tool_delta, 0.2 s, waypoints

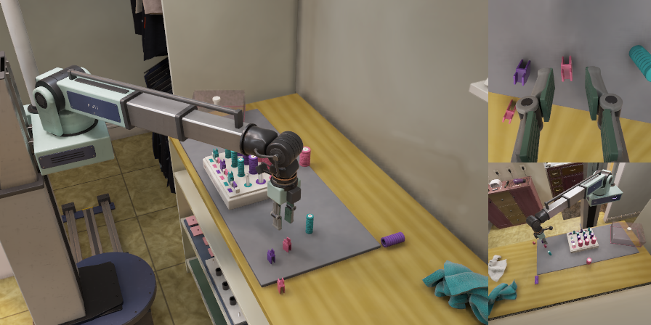R 76 892 1013, -1 100 0, 78 0 63, 30. Base. Camera 1854, -2 57 82, 100 3 0

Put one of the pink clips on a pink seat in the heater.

R478495517500499498500 B500499500
